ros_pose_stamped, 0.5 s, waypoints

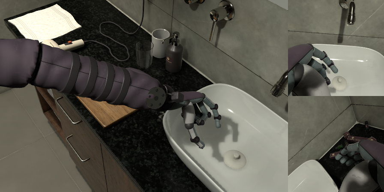R 596 -257 260, 56 63 -53, 60 -75 -27, 114, tips 15 -24 137, 21 109 141, 4 109 141, -13 110 136, -28 111 118. L 619 18 212, 17 -64 -75, -97 -26 -1, 43, tips 15 -1 140, 15 -83 141, 7 -35 80, -9 -32 70, -22 -32 62. Camera 165 -302 894, 42 55 -72, 80 -60 0
right_pose: {position: {x: 0.5963, y: -0.2568, z: 0.2600}, orientation: {x: -0.845, y: -0.227, z: -0.404, w: 0.267}}
right_gripper: {position: 0.1142}
right_thumb: {thumb_x: 0.0151, thumb_y: -0.0244, thumb_z: 0.1374}
right_index: {index_x: 0.0211, index_y: 0.1092, index_z: 0.1406}
right_middle: {middle_x: 0.0039, middle_y: 0.1095, middle_z: 0.1405}
right_ring: {ring_x: -0.0126, ring_y: 0.1100, ring_z: 0.1359}
right_little: {little_x: -0.0281, little_y: 0.1111, little_z: 0.1182}
left_pose: {position: {x: 0.6191, y: 0.0185, z: 0.2121}, orientation: {x: 0.741, y: -0.571, z: 0.281, w: 0.212}}
left_gripper: {position: 0.0426}
left_thumb: {thumb_x: 0.0149, thumb_y: -0.0012, thumb_z: 0.1398}
left_index: {index_x: 0.0151, index_y: -0.0826, index_z: 0.1405}
left_middle: {middle_x: 0.0068, middle_y: -0.0349, middle_z: 0.0795}
left_ring: {ring_x: -0.0089, ring_y: -0.0324, ring_z: 0.0699}
left_little: {little_x: -0.0222, little_y: -0.0318, little_z: 0.0625}

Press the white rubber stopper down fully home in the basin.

right_pose: {position: {x: 0.5963, y: -0.2568, z: 0.2600}, orientation: {x: -0.845, y: -0.227, z: -0.404, w: 0.266}}
left_pose: {position: {x: 0.6126, y: 0.0203, z: 0.2189}, orientation: {x: 0.741, y: -0.572, z: 0.278, w: 0.213}}
left_gripper: {position: 0.0425}
left_thumb: {thumb_x: 0.0150, thumb_y: -0.0010, thumb_z: 0.1397}
left_index: {index_x: 0.0148, index_y: -0.0830, index_z: 0.1408}
left_middle: {middle_x: 0.0068, middle_y: -0.0349, middle_z: 0.0796}
left_ring: {ring_x: -0.0089, ring_y: -0.0323, ring_z: 0.0700}
